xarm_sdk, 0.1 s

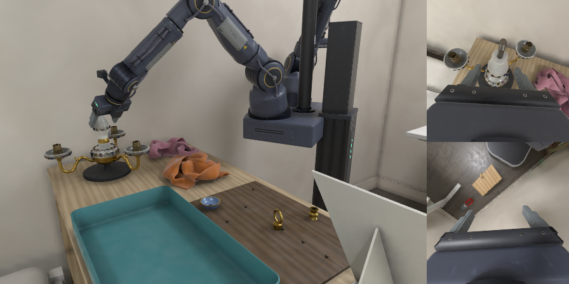R 43 -439 346, 0 0 -100, 87 50 0, 110. L 498 566 199, 71 -12 -70, -17 -99 0, 76. Base. Camera -373 1233 430, 51 -81 -29, -85 -53 -2
right.set_servo_cartesian([43.0, -439.1, 346.0, 180.0, 0.0, 120.0])
right.set_gripper_position(850)
left.set_servo_cartesian([497.6, 566.3, 199.2, -180.0, -45.7, -9.6])
left.set_gripper_position(585)
base.move(0.0, 0.0, 0.0)

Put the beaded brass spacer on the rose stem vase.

right.set_servo_cartesian([42.8, -439.2, 346.0, 180.0, 0.0, 120.0])
left.set_servo_cartesian([459.7, 572.7, 224.9, -180.1, -45.8, -9.6])
